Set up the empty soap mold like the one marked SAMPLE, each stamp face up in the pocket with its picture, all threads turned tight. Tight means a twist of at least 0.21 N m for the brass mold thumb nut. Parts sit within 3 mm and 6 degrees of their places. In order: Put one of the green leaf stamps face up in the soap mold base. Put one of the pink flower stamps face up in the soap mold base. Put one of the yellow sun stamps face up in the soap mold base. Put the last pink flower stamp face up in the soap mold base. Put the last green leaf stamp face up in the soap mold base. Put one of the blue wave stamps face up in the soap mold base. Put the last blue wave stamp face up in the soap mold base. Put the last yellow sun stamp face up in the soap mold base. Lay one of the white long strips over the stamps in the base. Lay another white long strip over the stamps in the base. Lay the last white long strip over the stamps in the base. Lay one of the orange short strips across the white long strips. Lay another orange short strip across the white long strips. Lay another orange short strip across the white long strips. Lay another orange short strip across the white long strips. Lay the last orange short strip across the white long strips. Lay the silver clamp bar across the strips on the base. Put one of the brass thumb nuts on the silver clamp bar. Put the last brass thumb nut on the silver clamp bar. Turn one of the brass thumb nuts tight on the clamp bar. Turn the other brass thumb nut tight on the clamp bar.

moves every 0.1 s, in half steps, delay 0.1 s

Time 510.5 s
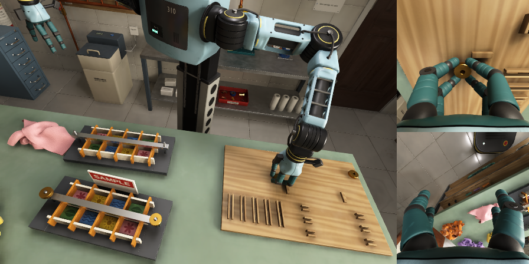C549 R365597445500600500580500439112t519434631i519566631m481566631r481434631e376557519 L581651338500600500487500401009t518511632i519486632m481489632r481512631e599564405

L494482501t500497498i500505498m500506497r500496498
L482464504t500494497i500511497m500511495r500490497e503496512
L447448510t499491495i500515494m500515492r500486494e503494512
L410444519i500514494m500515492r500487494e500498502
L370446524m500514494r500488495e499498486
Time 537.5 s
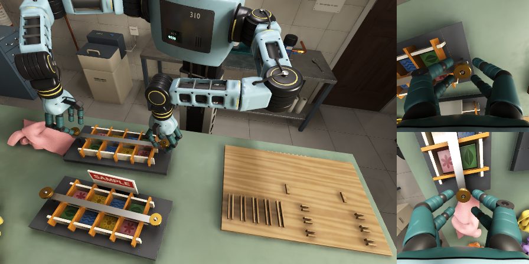C549 R402630370500600500472500404031t519476631i519524631m481524631r481476631e383559442 L481636360500600499592500461032t519524631i519476631m481476631r481524631e557572357

hold
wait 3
R504498501
hold
hold
hold
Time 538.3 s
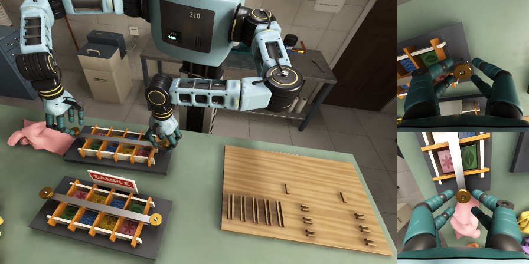C549 R403630369500600500473500404031t519476631i519524631m481524631r481476631e383559442 L481636360500600499592500461032t519524631i519476631m481476631r481524631e557572357

hold
R502516501500464500500t500505500i500495500m500495500r500505500 L500498502500498500500t500495500i500504500m500505500r500495500
R502530501502434500500
R502538501502426500500t500505500i500495500m500495500r500505500 Lt500495500i500504500r500495500
R502532501500442500500t500505500i500495500m500495500r500505500 Lt500495500i500504500m500505500r500495500
Rt500505500i500495500m500495500r500505500 Lt500495500i500504500m500505500r500495500
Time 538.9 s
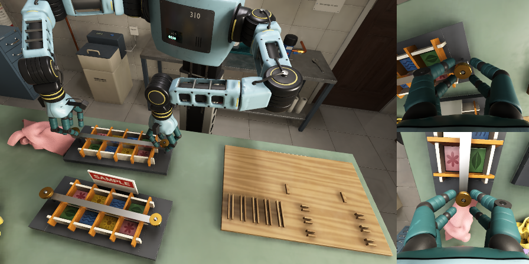C549 R403633369500600500498500400022t519481631i519520631m481520631r481480631e383561441 L481636360500600499592500462024t519519631i519479631m481480631r481520631e557572357

Rt500505500i500495500m500495500r500505500 L503498503t500495500i500504500r500495500
Rt500505500i500495500m500495500r500505500 Lt500495500i500504500m500505500r500495500
Rt500505500i500495500m500495500r500505500 Lt500495500i500504500m500505500r500495500
Rt500505500i500495500m500501500r500505500 Lt500495500i500504500r500499500
R502500501500504500500t500501500i500499500m500498500r500501500 L500500502502504501500t500500499i500504501m500499500
